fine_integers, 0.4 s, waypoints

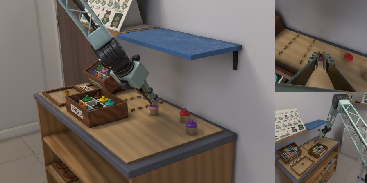R 926 -467 902, 64 18 -75, 26 -96 0, 13. Base. Camera 58 -1771 1480, 49 81 -33, 85 -53 -4
92632,-46655,90249,-28244,-3773,-10793,1271,0,0,0

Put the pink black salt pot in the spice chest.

92590,-46639,91128,-28246,-3772,-10830,0,-2,-7,-3
